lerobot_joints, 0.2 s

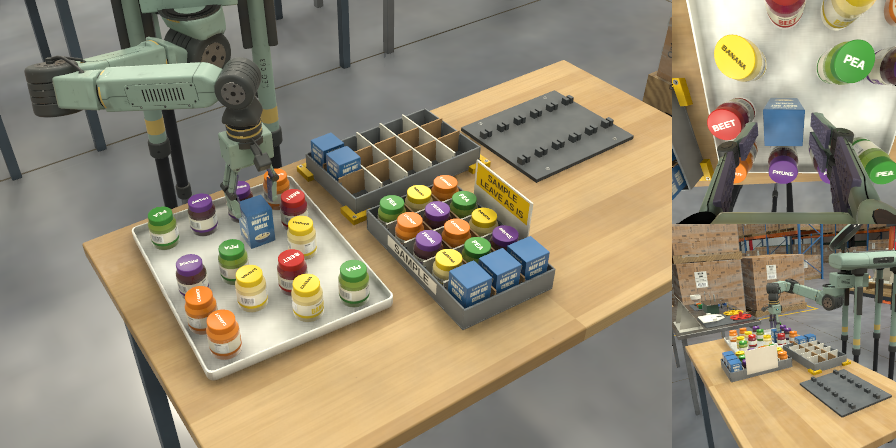R joints 49 101 -76 121 -73 96 53, 613 91 101, 0 0 -100, 36 -93 0, 66. Torso joints 604. Base. Camera 1828 131 1009, -77 7 -63, 13 99 -4
{"j1.pos": 49.0, "j2.pos": 101.4, "j3.pos": -76.5, "j4.pos": 120.8, "j5.pos": -73.2, "j6.pos": 95.7, "j7.pos": 52.8, "grip.pos": 55, "t1.pos": 604.5, "forward.pos": 0.0, "left.pos": 0.0, "turn_left.pos": 0.0}

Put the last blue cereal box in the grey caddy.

{"j1.pos": 49.1, "j2.pos": 100.4, "j3.pos": -78.3, "j4.pos": 121.8, "j5.pos": -75.0, "j6.pos": 94.4, "j7.pos": 53.2, "grip.pos": 55, "t1.pos": 604.5, "forward.pos": -0.2, "left.pos": 0.2, "turn_left.pos": 0.0}
